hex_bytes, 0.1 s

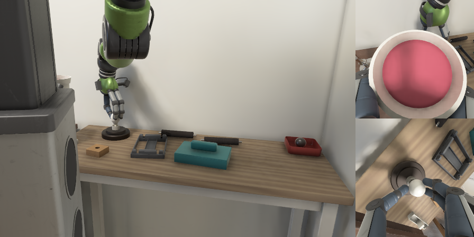R -225 295 991, 22 93 -28, 58 -36 -73, 29, tips 0 -21 144, 12 24 146, -12 25 147. L -384 196 886, 37 69 63, 87 -1 -50, 81, tips 0 50 145, 12 -46 147, -12 -50 146. Base. Camera 369, 1 29 96, 100 -2 0

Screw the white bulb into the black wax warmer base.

800800800800800800B868007EA80180080080080080E801800800800800800800792800800800800800800800800800800800800
